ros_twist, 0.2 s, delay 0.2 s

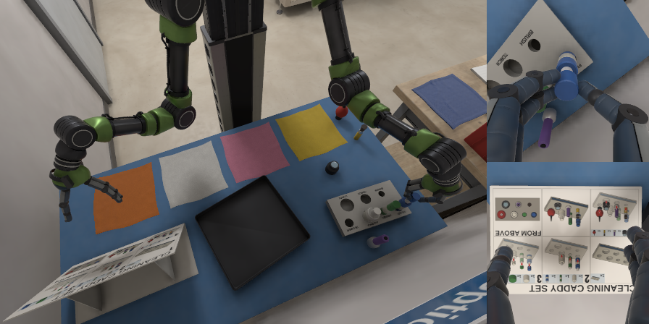R 390 -656 1057, 55 0 -83, -8 100 -5, 126, tips 0 -75 146, 12 74 147, -12 74 147. L 727 334 961, -1 0 -100, 79 61 -1, 18, tips 0 18 145, 12 -17 146, -12 -17 147. Base. Camera 765 -294 1738, -44 15 -88, 37 93 -3

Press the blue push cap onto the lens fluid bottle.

right_twist: {linear: {x: 0.000, y: 0.000, z: 0.000}, angular: {x: 0.00, y: 0.00, z: 0.00}}
right_gripper: {position: 0.126}
right_thumb: {thumb_x: 0.000, thumb_y: 0.000, thumb_z: 0.000}
right_index: {index_x: 0.000, index_y: 0.000, index_z: 0.000}
right_middle: {middle_x: 0.000, middle_y: 0.000, middle_z: 0.000}
left_twist: {linear: {x: -0.003, y: 0.000, z: -0.028}, angular: {x: 0.00, y: 0.00, z: 0.00}}
left_gripper: {position: 0.003}
left_thumb: {thumb_x: 0.000, thumb_y: 0.000, thumb_z: 0.000}
left_index: {index_x: 0.000, index_y: 0.000, index_z: 0.000}
left_middle: {middle_x: 0.000, middle_y: 0.000, middle_z: 0.000}
cmd_vel: {linear: {x: 0.000, y: 0.000}, angular: {z: 0.00}}
